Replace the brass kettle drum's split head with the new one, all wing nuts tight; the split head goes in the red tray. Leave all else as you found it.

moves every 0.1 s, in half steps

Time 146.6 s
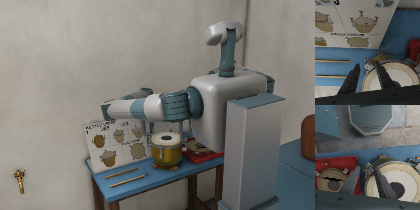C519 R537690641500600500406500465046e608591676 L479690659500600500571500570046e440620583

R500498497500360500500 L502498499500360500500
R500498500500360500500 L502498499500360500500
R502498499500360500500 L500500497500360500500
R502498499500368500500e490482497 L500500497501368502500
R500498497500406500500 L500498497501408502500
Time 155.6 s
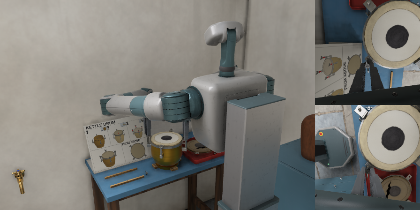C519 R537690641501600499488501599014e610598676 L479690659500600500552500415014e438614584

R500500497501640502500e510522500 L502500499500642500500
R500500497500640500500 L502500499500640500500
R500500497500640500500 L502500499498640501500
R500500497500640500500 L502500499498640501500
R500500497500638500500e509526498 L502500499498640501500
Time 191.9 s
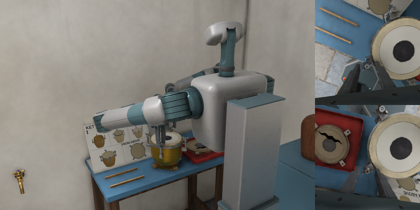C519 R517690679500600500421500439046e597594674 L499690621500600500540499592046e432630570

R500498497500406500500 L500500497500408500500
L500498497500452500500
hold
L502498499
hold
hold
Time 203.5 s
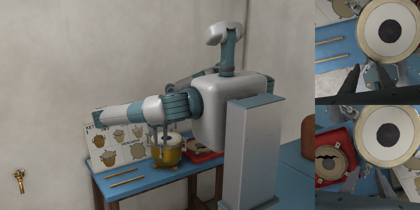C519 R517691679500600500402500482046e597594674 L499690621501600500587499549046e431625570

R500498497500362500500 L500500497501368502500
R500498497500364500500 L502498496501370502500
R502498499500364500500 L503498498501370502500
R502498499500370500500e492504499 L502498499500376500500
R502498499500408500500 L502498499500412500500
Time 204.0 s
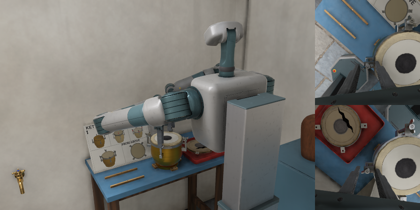C519 R517691679500600500462500408046e597595674 L499690621500600501511499599046e432632569

R500498497 L502498499500454500500
L500498497
hold
hold
R502498499500516500481 L502498499500516500481
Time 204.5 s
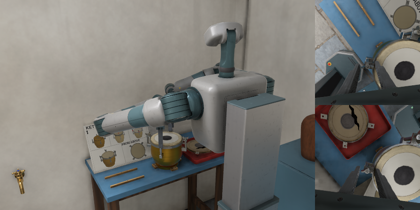C519 R517690679500600500473500404046e597594674 L499690621500600500499500600046e433634569

R502498499500536500500 L502498499500536500500e497484502
R500498497500572500500 L502498499500570500500
R502498499500604500500 L502498499500600500500
R503498498500626500500 L502498499500620500500
R503498498500636500490 L502498499500628500490
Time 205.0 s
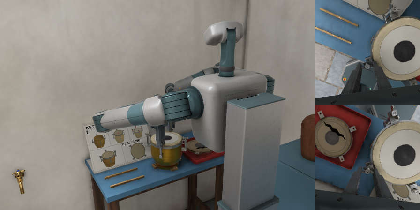C519 R517690679500600500420500440034e597594674 L499690621500600500558500582035e432629569

R503498498500636500500 L502498499500630500500e492464509
R503498498500638500500 L500500497500632500500
R503498498500636500500 L500500497500632500500
R503500498500638500500e492494499 L500500497500630500500
R503500498500638500500 L500500497500630500500
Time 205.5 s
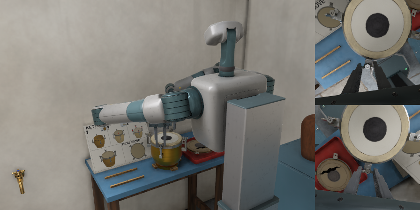C519 R517691679500600500407500537034e597593674 L499690621500600500600500498034e430622571

R503500498500638500500 L500500497500630500500
R505500496500636500500 L500500497500632500500e497468510
R505500496500636500500 L500500497500632500500
R503500495500636500500 L500500497500630500500
R503500495500638500500 L500500497500630500500
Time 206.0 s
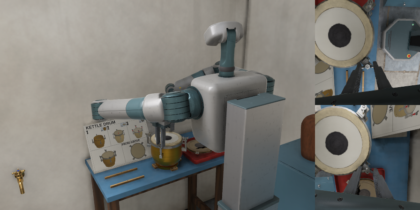C519 R517691679500600500482500598034e597592674 L499690621500600500554500416034e429616573

R503500495500638500500 L500500497500630500500
R502500496500638500500e489500499 L500500497500632500500
R502500496500638500500 L500500497500632500500
R502500496500636500500 L500500497498632501500
R502500496500636500500e490494497 L500500497498630501500
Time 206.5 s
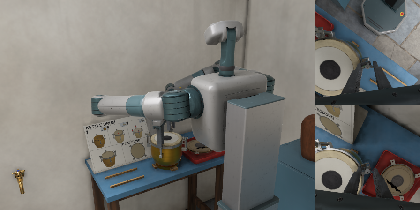C519 R517691679500600500575500566034e596591674 L499690621500600500460500408034e429610574

R501500494500636500500 L500500497500630500500e505472513
R501500494499638498500 L500500497500630500500
R499500496500638500500 L500500497500632500500
R499500496500638500500 L500500497500632500500
R500500497500630500500 L500500497501624502500
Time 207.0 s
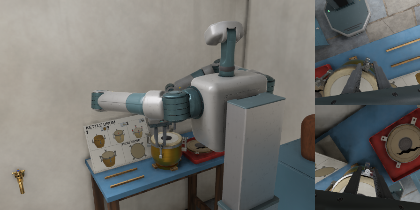C519 R517691679500600500595500470034e595589674 L499691621500600500402500481034e429605576

R500500497500592500500 L500500497501588502500
hold
hold
hold
hold
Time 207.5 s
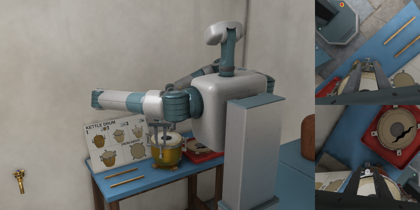C519 R517691679500600500582500443034e595588674 L499691621500600500401500510034e429603576

R500500497498482501512 L500500497498484501512
R500500497498458501500 L500500497498464501500
R500500497500420500500 L502498499500426500500
R502496499500388500500e494508499 L503498500500394500500e502516499
R502496499500370500500 L502498499500372500500
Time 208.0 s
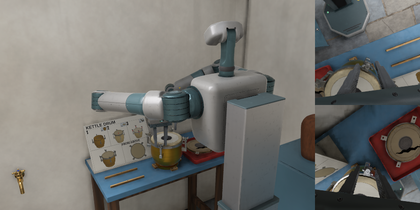C519 R517691679500600500599500489046e595590674 L499691621500600499406500465046e430605576

R502496499500362500500 L502498499500364500500
R502498499500360500500 L502498499501362502500
R502498499500360500500 L502498499501362502500
R502498499500360500500e497508500 L502498499501362502500e499526493
R502498499500360500500 L502500499500360500500
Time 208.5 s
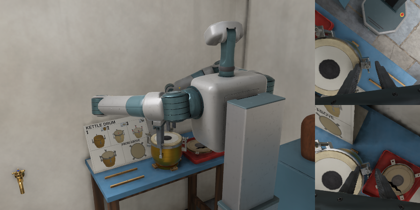C519 R517691679501600500568500573046e596591674 L499691621500600499472499404046e429610575

R502498499500360500500 L502498499502360499500
R502498499500360500500 L502500499500362500500
R502498499500360500500 L502498499501362502500e499524493
R502498499498360501500 L502498499501362502500
R502498499498360501500e500506500 L502498499501362502500
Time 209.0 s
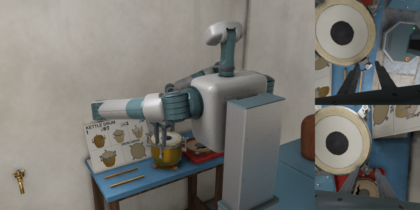C519 R517691679500600500461500592046e596593674 L499691621500600500575500434046e429616573

R503498500500360500500 L502498499500362500500
R502498499500360500500 L502500499500362500500
R502498499500360500500 L502500499500362500500
R502498499500360500500 L500500497501362502500
R503496500500360500500 L502498499501362502500e505530493
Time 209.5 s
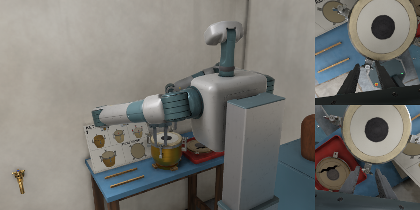C519 R517691679500600500401500512046e597594674 L499691621500600500595500531046e430623571

R502498499500360500500e494506499 L502498499501360502500
R502498499500360500500 L502498499500360500500
R502498499500360500500 L502498499500362500500
R502496499500368500500 L502498499500370500500
R502498499500408500500 L502500499500408500500
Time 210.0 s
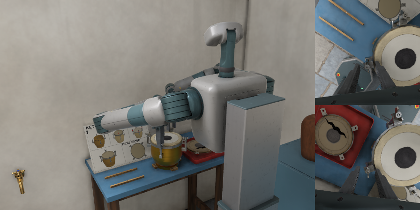C519 R517690680500600500437500422046e598595674 L499691621501600500525500597046e432631569

R502498499500452500500
L502498499501484502500
hold
hold
hold
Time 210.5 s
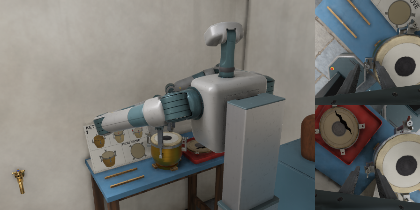C519 R517691680500600500448500415046e598595674 L499691621500600501512499599046e433633569

R500498497500516500460 L500498497500516500460
R500498497500536500460e496496498 L500498497500536500460
R502498499500572500460 L500498497500572500468
R503498500502604499486 L502498499500604500500
R503498500502626499500 L502498499500626500500
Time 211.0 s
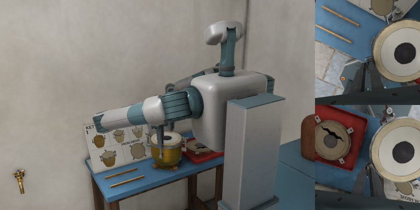C519 R517691679500600500416500446014e597594674 L499691621500600501554499584014e432629569

R503498500502634499500 L502498499500632500500
R502498499500638500500e494496499 L502498499500634500500e491462512
R502498499501638502500 L502498499500636500500
R502498499501638502500 L502498499500636500500
R502498499500636500500 L502498499500636500500
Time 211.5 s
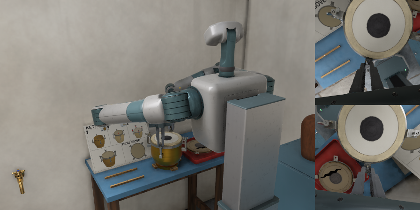C519 R517691679500600500410500544014e597593674 L499691621501600500600499500014e430622571

R502498499500636500500 L502498499500636500500
R502498499500636500500e492496499 L502498499500636500500
R502498499500638500500 L502498499500634500500
R500498500500638500500 L502498499500634500500e500464513
R500498500500638500500 L502498499500636500500
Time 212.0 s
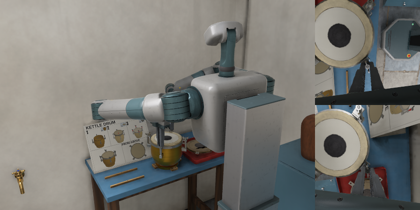C519 R517691679500600499490501600013e597592674 L499691621501600500553499415014e429616573

R500498500502634499500 L502498499500634500500
R501498502503622500500 L502498499500622500500
R501498502503608500500 L500498500500608500500
R501498502503592500500 L500498500500592500500
R501498502500580500500e493492498 L502498499500580500500
